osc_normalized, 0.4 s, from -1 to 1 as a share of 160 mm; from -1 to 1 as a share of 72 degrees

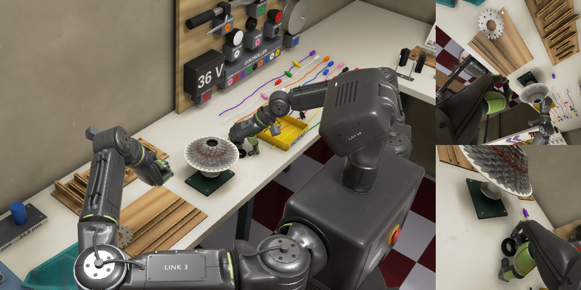R 495 -287 -3, -1 1 -100, 76 64 0, 32, tips 15 15 108, 16 79 108, 6 44 67, -10 42 59, -22 41 53. L 468 65 226, -2 -98 -20, 11 -20 97, 0, tips 33 -78 94, 29 -110 121, 5 -40 64, -10 -38 59, -22 -38 55. Base. Camera -210 768 1067, 47 -62 -63, -77 -64 5

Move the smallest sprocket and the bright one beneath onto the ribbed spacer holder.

[0.004, -0.004, 0.085, 0.000, 0.000, 0.000, 0.35, 0.000, 0.000, 0.000, -0.001, -0.011, 0.000, 0.000, -0.001, 0.028, 0.001, -0.005, 0.032, 0.006, -0.009, 0.025, 0.000, 0.000, 0.000, 0.000, 0.000, 0.000, 1.00, 0.000, 0.000, 0.000, 0.000, 0.000, 0.000, 0.000, 0.000, 0.000, 0.000, 0.000, 0.000, 0.000, 0.000, 0.000, 0.000, 0.000, 0.000]
